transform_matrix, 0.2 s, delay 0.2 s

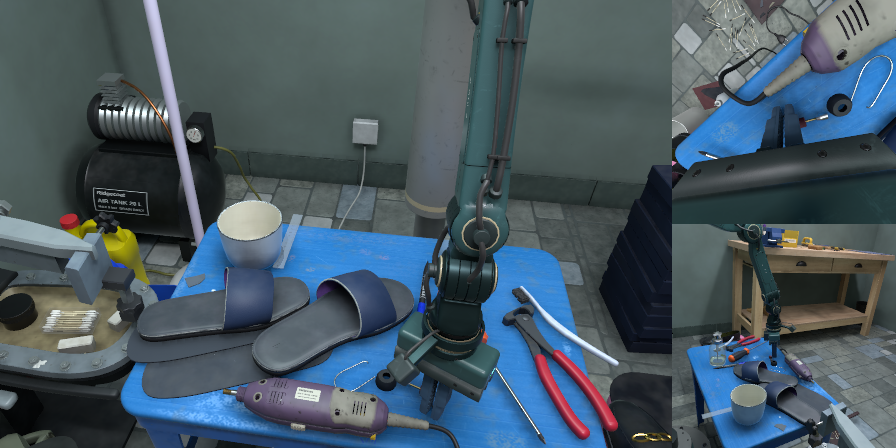R 496 1 13, 9 -4 -100, -44 -90 0, 5. Camera 894 -66 624, -77 -12 -63, -15 99 0
matrix: 0.896 -0.435 0.088 0.496 -0.433 -0.900 -0.042 0.001 0.098 -0.001 -0.995 0.013; gripper: 0.005

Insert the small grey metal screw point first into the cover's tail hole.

matrix: 0.990 -0.122 0.074 0.481 -0.120 -0.993 -0.018 -0.007 0.076 0.009 -0.997 0.048; gripper: 0.006
